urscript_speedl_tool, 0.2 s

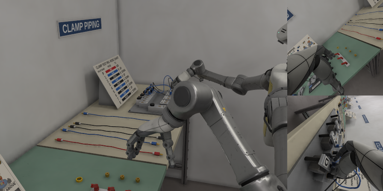R 201 552 1787, -62 70 34, -52 -5 -85, 13, tips 15 30 134, 16 71 135, 7 47 80, -11 43 71. L 24 417 679, 0 100 0, 89 0 -45, 104, tips 9 10 133, 25 -112 135, 7 -113 135, -11 -113 131. Base. Camera 1469, 0 32 95, 100 1 0

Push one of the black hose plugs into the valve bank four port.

speedl(in_tool([0.001, -0.003, -0.002, 0.00, 0.00, 0.00]), a=5) # right
rq_move(224) # right
set_thumb([0.000, 0.006, 0.001]) # right
set_index([0.000, 0.000, 0.000]) # right
set_middle([0.000, 0.000, 0.000]) # right
set_ring([0.000, 0.000, 0.000]) # right
speedl(in_tool([0.000, 0.000, 0.000, 0.00, 0.00, 0.00]), a=5) # left
rq_move(0) # left
set_thumb([0.000, 0.000, 0.000]) # left
set_index([0.000, 0.000, 0.000]) # left
set_middle([0.000, 0.000, 0.000]) # left
set_ring([0.000, 0.000, 0.000]) # left
set_base([0.000, 0.000, 0.00])
